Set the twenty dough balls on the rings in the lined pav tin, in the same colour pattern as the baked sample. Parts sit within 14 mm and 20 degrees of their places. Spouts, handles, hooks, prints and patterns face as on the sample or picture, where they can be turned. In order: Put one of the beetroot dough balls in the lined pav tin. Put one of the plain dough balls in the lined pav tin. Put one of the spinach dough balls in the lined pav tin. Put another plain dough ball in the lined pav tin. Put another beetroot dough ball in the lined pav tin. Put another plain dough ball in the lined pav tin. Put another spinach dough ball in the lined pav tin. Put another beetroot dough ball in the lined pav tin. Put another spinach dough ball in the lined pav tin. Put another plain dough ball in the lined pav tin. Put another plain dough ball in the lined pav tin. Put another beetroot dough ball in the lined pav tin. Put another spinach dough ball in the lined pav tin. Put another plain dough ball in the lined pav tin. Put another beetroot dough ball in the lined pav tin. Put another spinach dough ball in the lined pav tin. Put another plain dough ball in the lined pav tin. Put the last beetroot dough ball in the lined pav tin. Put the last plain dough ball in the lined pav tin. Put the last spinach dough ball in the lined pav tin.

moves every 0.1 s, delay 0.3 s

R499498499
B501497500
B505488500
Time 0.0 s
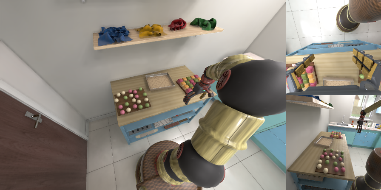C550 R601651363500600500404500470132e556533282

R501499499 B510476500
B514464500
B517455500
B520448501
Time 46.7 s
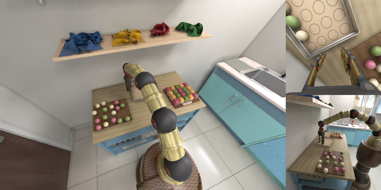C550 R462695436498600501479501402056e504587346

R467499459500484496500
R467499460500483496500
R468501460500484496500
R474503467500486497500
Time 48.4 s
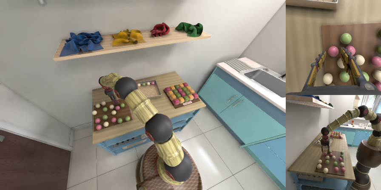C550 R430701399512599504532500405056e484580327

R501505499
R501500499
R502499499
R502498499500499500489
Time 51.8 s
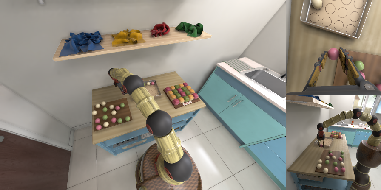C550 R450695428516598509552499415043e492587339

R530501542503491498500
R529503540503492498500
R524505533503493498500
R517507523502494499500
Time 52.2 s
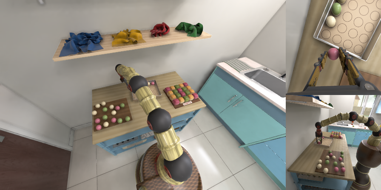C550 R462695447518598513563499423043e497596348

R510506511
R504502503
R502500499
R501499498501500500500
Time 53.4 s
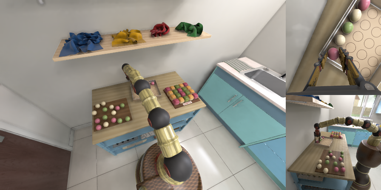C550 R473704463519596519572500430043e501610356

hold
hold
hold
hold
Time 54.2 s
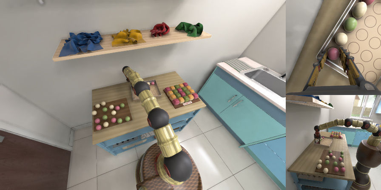C550 R473710463519596519572499430050e501614357

R502498498
R502498497
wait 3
R502490498
R501480498
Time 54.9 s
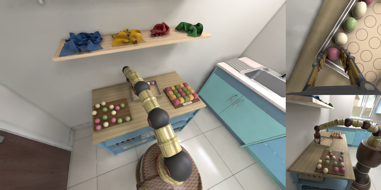C550 R473710463519596519572500430051e501614357

R498470496
R493468490499500501505
R480473479498500502500
R468484469498499502500
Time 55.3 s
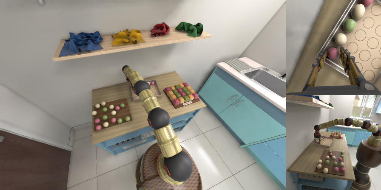C550 R473706463519596519572500430051e502611356

R461492464497499502500
R461495463497500503500
R462497464497500503500
R462497464496500503500
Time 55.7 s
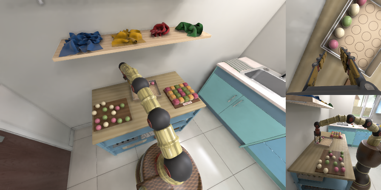C550 R464696455516597517572500431054e498601351

R462499464496500503500
R461499464497500503500
R461498464497500503500
R461497464497500504500
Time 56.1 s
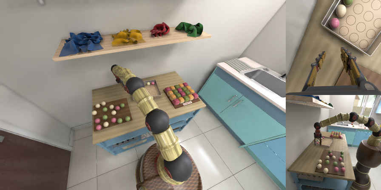C550 R447695440513598513572500431056e491595345

R462498464496500504500
R462498464496499503500
R462498464497499503500
R461499464497500503500
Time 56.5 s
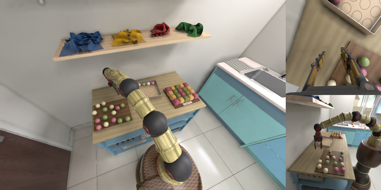C550 R429695424508599509572500431056e484592338

R462500464497500503500
R463501466497500503500
R470502471497500503500
R478504478
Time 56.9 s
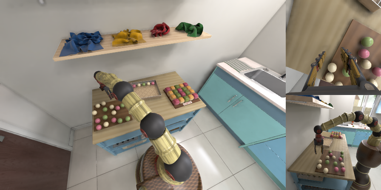C550 R412695409504600504573500431056e477592332

R488503488499499502500
R497501495
hold
R502498499
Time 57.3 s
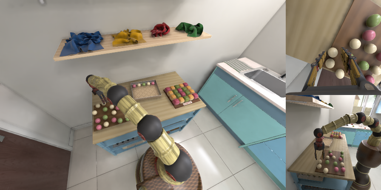C550 R398697397501600501573499432056e471595328

hold
hold
hold
hold
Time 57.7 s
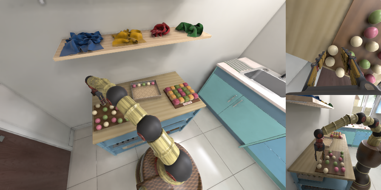C550 R396698395500600500573500432056e470595327

R502498500
hold
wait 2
R501506500
R501514500
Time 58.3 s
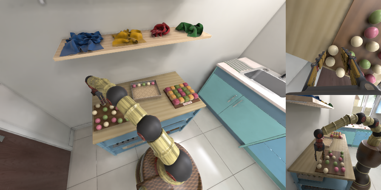C550 R396698396500600500573500432056e470595327

R502519499
R502517499
R502512499
R502506499
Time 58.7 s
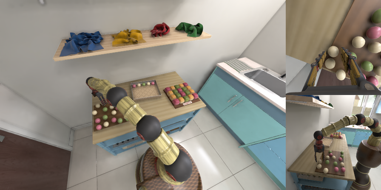C550 R396703396500600500573500432056e470598328

hold
hold
R502498499500500500489
hold
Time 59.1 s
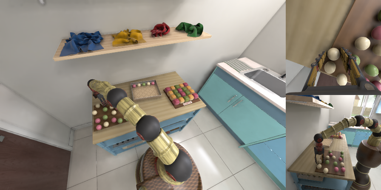C550 R396708396500600500573500432056e469601329

R501498499
hold
hold
hold
hold
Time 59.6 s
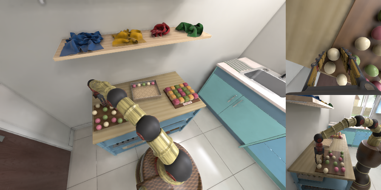C550 R396708396500600500573500432056e469601329

hold
R502498499500500500497
hold
hold
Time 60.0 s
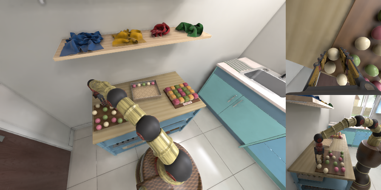C550 R396708396500600500573500432045e469601329

hold
hold
hold
hold
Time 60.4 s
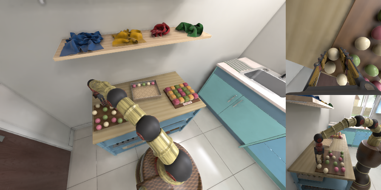C550 R396708396500600500573500432043e469601329

hold
R502490499
R502481499
R505472502
R512470505
R525476515500501500500
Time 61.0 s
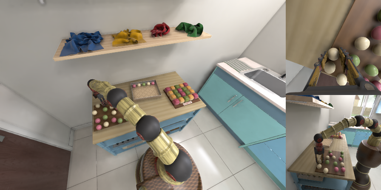C550 R397707396501600500573499432042e469600329

R538486523
R543494527
R544496527
R543497527
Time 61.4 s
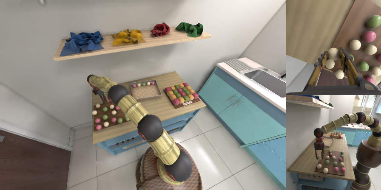C550 R402697400500600500573500432042e473593329

R543497526
R543497527
R544497527500501500500
R544499527
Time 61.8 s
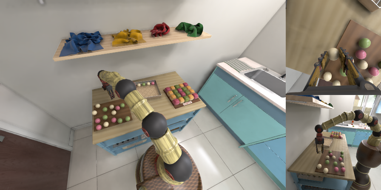C550 R420696412500600500573500432042e483589335

R543499527
R543498526
R543497526
R543497527
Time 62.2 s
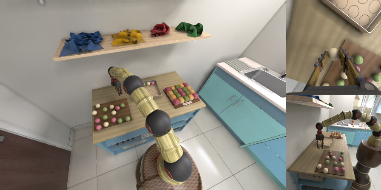C550 R438695424500600499572500431042e492589341

R543499527
R544502527
R542504526501501500500
R534507520
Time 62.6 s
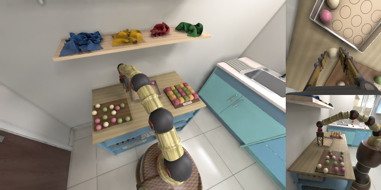C550 R456695436500600499572500431042e501591347

R524508513
R513506506
R505503502
hold
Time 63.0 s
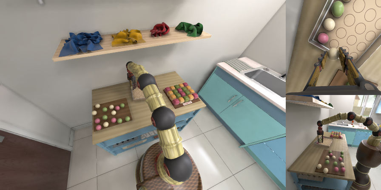C550 R473698447500600500572500430042e509596353

hold
hold
hold
R502506499
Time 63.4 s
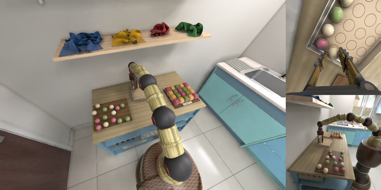C550 R476701449500600500572500430042e510598355

R502515499
R501520498
R501518499
R501512498
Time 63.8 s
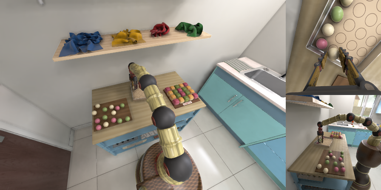C550 R476703450500600500572500430042e510599355

R502506498500500500508
hold
hold
R501499499
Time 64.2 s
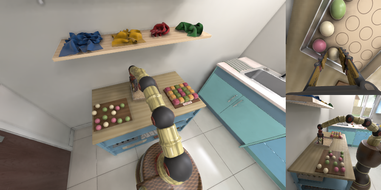C550 R476710449500600500572500430042e510603356

hold
hold
hold
hold
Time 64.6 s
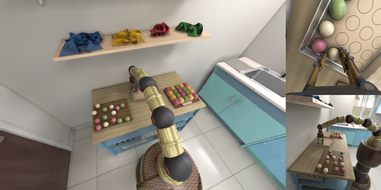C550 R476711449500600500572499430050e509604356

hold
R502490499
R501481498
R499471495
R497468488500499500506
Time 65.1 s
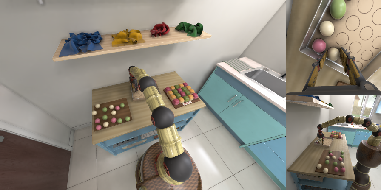C550 R476710449500600500572499430050e509604356

R490471475
R482481460500498500500
R478489453
R478494452499498500500
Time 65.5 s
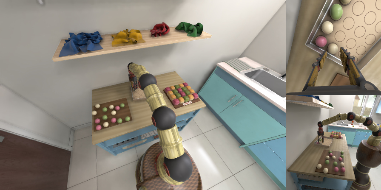C550 R475699446500600500572500431050e509596353

R478497452499498500500
R478499452499498500500
R478498452499498500500
R478498452499498500500
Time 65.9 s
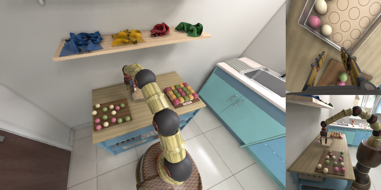C550 R465695426500600501574500433056e506580342

R479499452499498500500
R480501454499498501500
R483503462
R487504471499499500500
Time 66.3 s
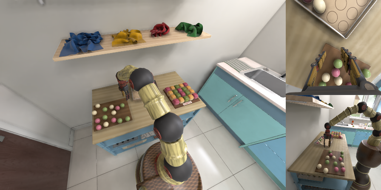C550 R455695406501600500576500435056e502570331

R493504484
R498502494
hold
R502499499
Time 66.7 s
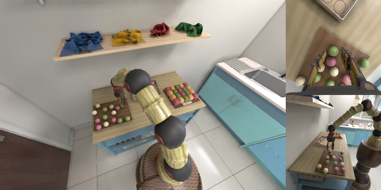C550 R448697391501600500578500437056e498566323

hold
hold
R501506499
R502514500
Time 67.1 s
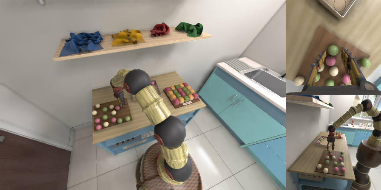C550 R447698390500600500578499437056e497566322

R502520500
R501518500
R501512499
R501505499
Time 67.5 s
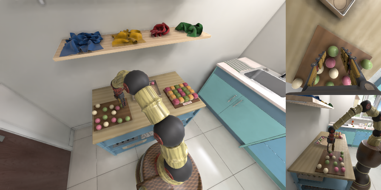C550 R448703390501600499578499437056e497568324

R502500499
hold
hold
R501498500501500500488
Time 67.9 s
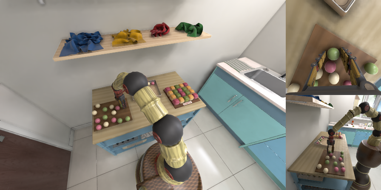C550 R448708390500600499578499437056e495571325

hold
hold
hold
hold
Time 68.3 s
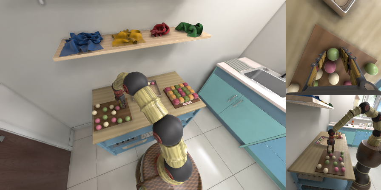C550 R448708390501600500578500437056e495571325

hold
hold
hold
R501498499500500501497
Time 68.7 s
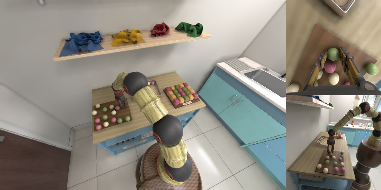C550 R448708390501600500578500437045e495571325

hold
R501498499500500500500
hold
hold
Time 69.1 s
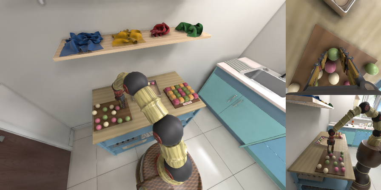C550 R448708390500600500578500437044e495571325

hold
R501490499
R502481500
R504473504
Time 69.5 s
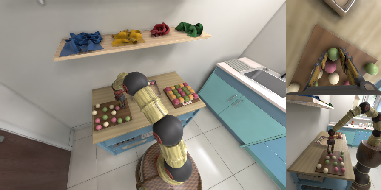C550 R448708390500600500578500437042e495571325

R509471509
R518476523
R527487535
R531495542
